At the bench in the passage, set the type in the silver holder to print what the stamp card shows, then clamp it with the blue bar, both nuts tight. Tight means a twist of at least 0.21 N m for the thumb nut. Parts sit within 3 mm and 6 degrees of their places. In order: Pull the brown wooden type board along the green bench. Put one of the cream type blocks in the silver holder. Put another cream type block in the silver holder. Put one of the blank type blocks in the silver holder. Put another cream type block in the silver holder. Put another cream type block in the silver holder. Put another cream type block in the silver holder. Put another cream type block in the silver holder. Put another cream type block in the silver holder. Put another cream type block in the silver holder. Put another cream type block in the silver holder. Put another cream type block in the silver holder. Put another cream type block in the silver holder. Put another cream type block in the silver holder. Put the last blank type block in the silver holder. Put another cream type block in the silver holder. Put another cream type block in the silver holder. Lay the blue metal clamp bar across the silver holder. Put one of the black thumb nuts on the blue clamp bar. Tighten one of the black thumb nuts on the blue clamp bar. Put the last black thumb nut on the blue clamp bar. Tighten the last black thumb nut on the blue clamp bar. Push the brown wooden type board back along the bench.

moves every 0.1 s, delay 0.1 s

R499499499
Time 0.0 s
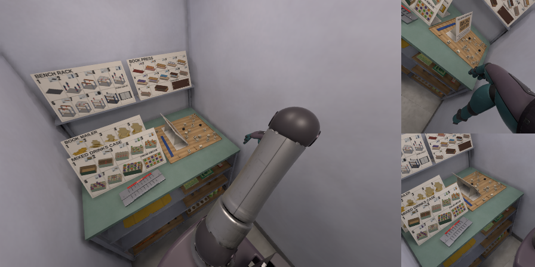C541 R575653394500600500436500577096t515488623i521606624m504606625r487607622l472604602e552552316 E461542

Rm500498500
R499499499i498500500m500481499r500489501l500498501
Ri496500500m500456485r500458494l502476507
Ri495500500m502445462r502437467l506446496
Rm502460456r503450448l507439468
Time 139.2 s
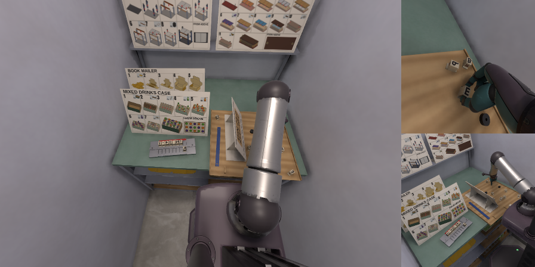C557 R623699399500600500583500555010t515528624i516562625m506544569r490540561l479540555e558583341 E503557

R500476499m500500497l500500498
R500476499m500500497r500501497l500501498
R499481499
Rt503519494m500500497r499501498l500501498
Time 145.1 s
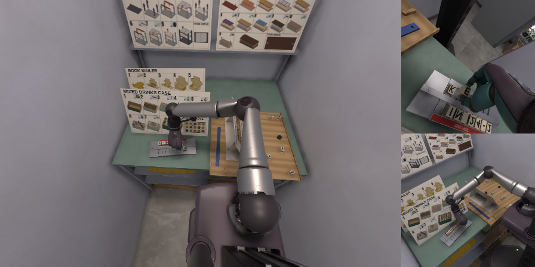C557 R469689351498599515505515401010t517529624i515562625m507545562r490543556l478542551e545606348 E503557

hold
R501507499499495500500
R501515500499491499500t501519494
R501519499499492499500
R501516499500495499500
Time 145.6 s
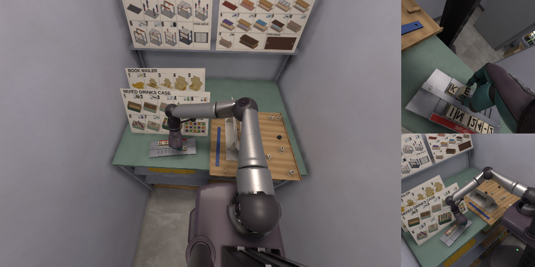C557 R468693351497599513512514402010t517529624i515562625m507545562r490543556l478542551e543607349 E503557

R501511499
R501508499
R501506499
R501505499
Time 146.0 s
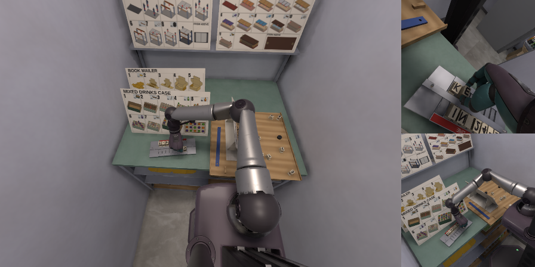C557 R469697351497599513514513402010t516529624i515562625m507545562r490543556l478542551e541610349 E503557

R501503498
R501501497
R501500497497500500500
R501501500494500500500
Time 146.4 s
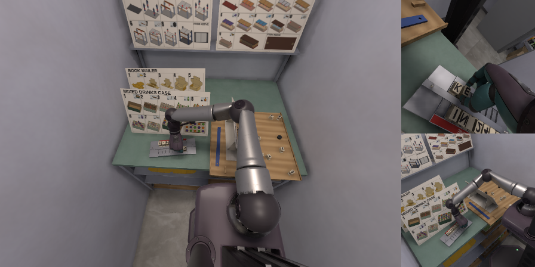C557 R469698350498599513514513402010t516529624i515562625m507545562r490543556l478542551e541611349 E503557

R500502502491500500500t500518495
R500502502490500499500
R500501502492500499500
R501501501495500499500
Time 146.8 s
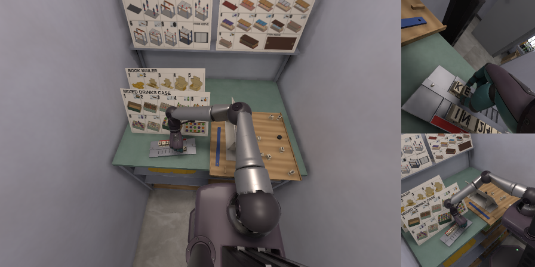C557 R468699351498600503514503401010t516528624i515562625m507545562r490543556l478542551e539614349 E503557

hold
R501500499499500500500
hold
hold
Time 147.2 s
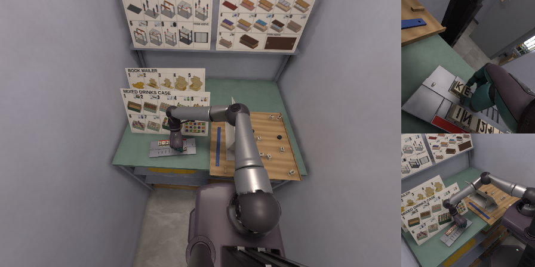C557 R469699351499600499514500401010t516529624i515562625m507545562r490543556l478542551e538616349 E503557

Rt500514496i502487496
Rt500505499i501495499
Rt500499500i500501500
Rt500497500i500503500
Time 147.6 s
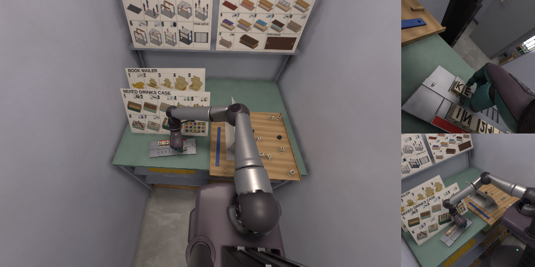C557 R469699351499600499514499401011t516528624i515563626m507545562r490543556l478542551e538616349 E503557

Rt500496500i500504500
hold
Rt500499500i500503500m500500502r500499501l500499501
Rt500501500m500499506r500500503
